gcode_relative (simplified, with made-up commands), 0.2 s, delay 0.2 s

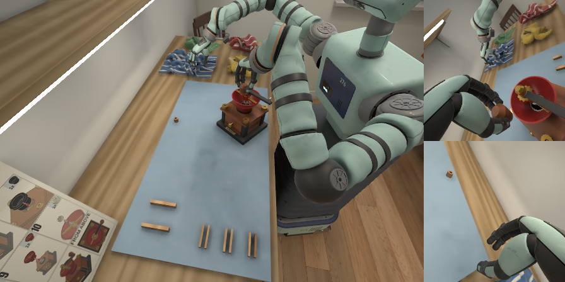R 569 -321 114, 0 0 -100, 97 25 0, 29, tips 13 19 105, 20 60 105, 6 60 105. L 448 31 231, 6 -5 -100, -41 91 -7, 19, tips 13 -23 104, 20 -55 105, 5 -55 105. Camera 598 555 594, -6 -65 -76, -100 9 0

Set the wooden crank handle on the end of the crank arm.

T1 G91 G1 X-0.2 Y0.4 Z0.2 A0.0 B0.0 C0.0 S28.8
T2 G91 G1 X-27.1 Y6.0 Z5.6 A0.0 B-0.7 C-7.7 S4.6
